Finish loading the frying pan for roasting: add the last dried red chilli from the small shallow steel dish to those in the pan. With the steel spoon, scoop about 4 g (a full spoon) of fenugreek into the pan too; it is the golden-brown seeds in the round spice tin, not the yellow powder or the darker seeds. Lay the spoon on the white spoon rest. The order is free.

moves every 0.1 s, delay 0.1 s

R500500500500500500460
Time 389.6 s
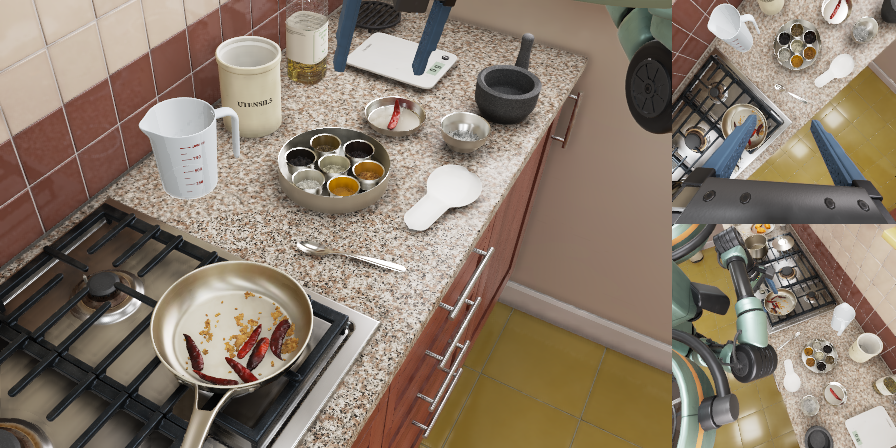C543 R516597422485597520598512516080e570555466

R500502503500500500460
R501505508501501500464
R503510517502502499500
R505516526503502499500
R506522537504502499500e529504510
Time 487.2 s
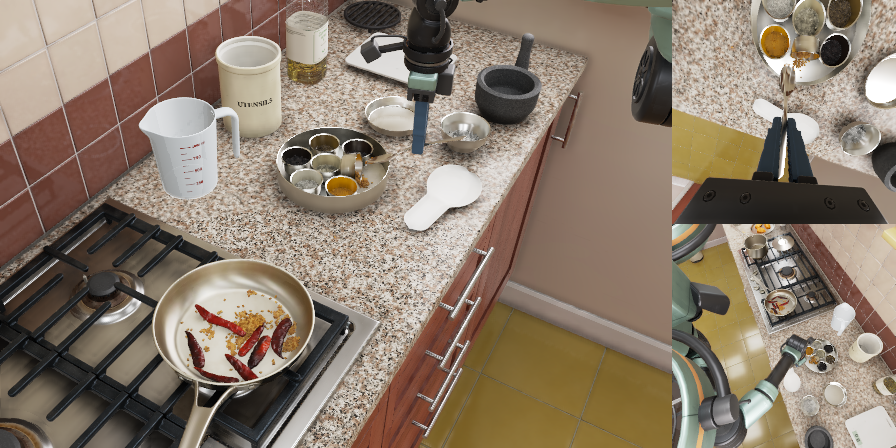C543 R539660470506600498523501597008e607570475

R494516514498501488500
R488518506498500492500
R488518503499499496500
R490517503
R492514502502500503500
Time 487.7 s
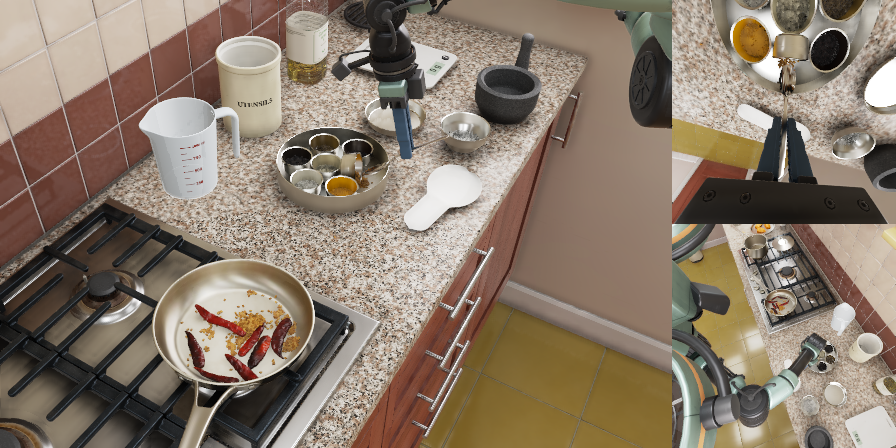C543 R535669476522597494524501597008e591577477

R492510502502501507500
R492506502502500508500
R493504501502500507500
R494504501502500507500
R496504501502500509500
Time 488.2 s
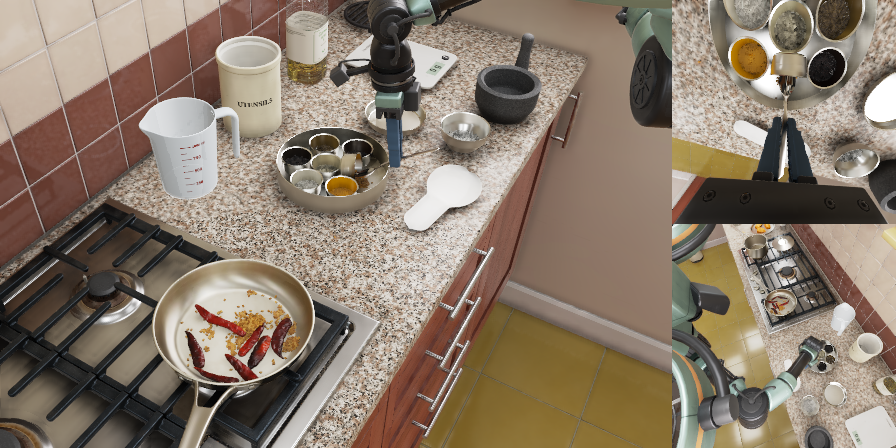C543 R531673477511599498524500597008e593580477

R501502501503500512500
R504501499503500515500
R504500499504500517500
R505500498504500516500
R509500497502500512500
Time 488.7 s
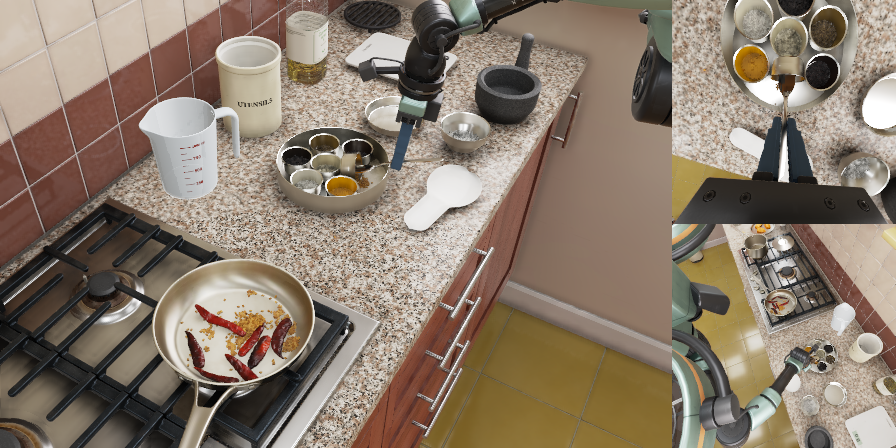C543 R532674477484599504524500597008e608580476

R514501497501500509500
R516501496502500508500
R516499496503500509500
R513495497503500512500
R509493498503500513500
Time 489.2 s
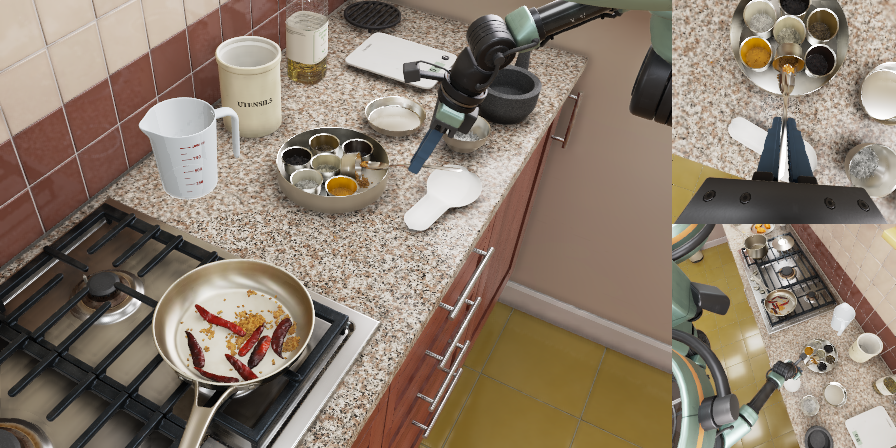C543 R539674475466594509524500597008e627581470

R505493498502500510500
R501494499501500506500
R500497500501500503500
hold
R500500500
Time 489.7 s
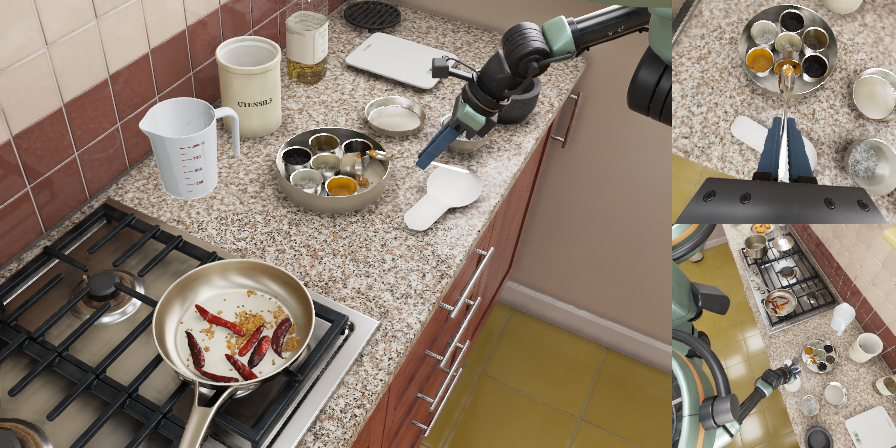C543 R541671474453588512524500597008e640584462

hold
hold
hold
hold
hold
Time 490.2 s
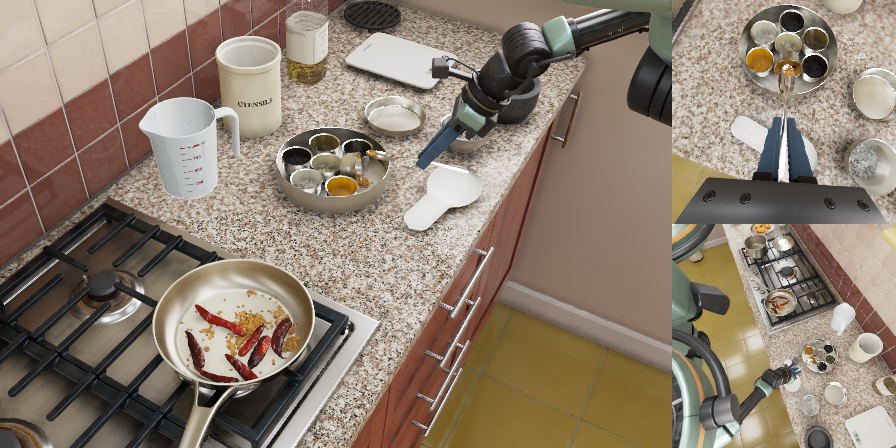C543 R541671475453588512524500597008e640584462

hold
hold
hold
hold
hold
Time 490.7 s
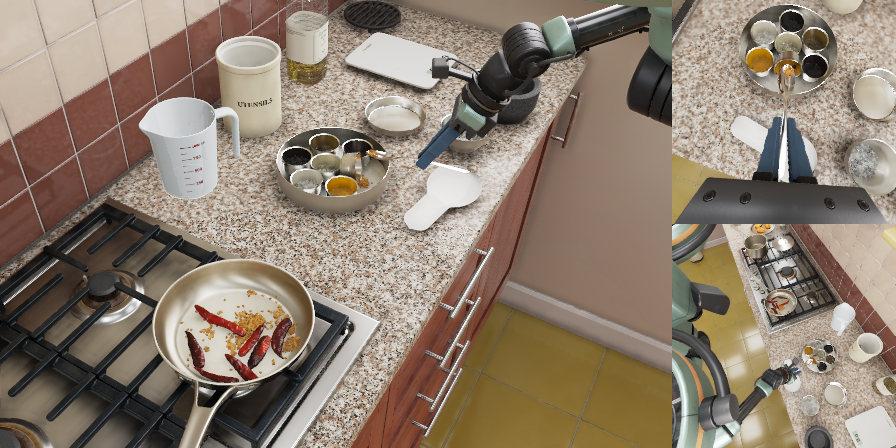C543 R541671475453588512524500597008e640584462

hold
hold
hold
hold
hold
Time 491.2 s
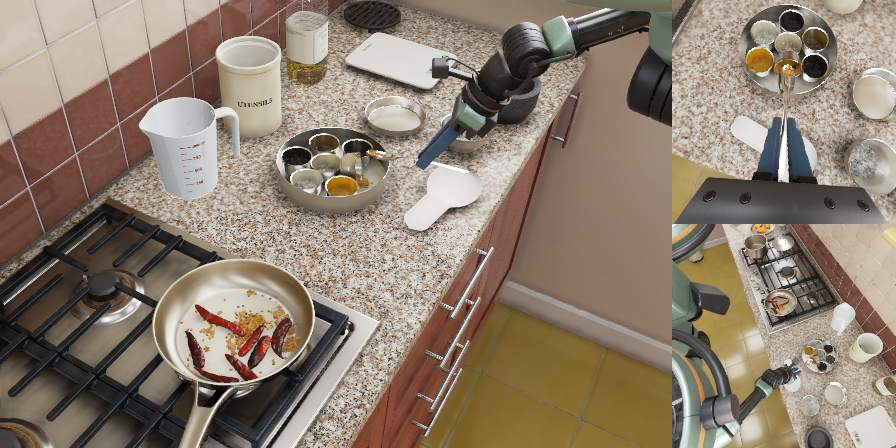C543 R541671475453588512524500597008e640584462

hold
hold
hold
hold
hold
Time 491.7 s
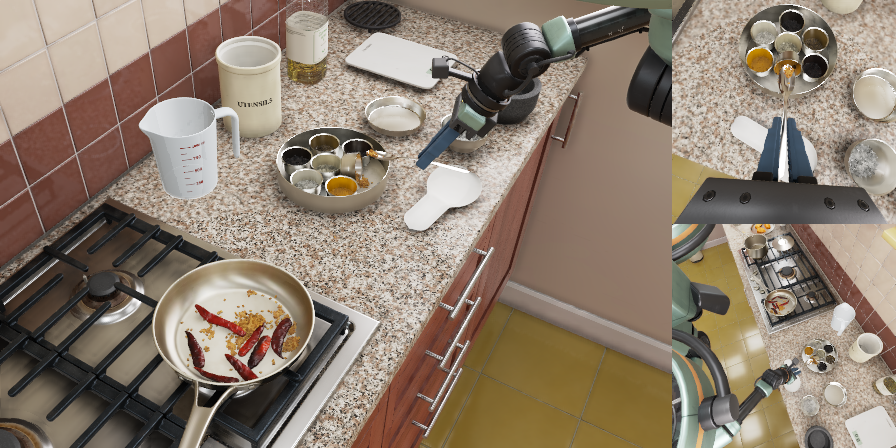C543 R541671475453588512524500597008e640584462

hold
hold
hold
hold
hold
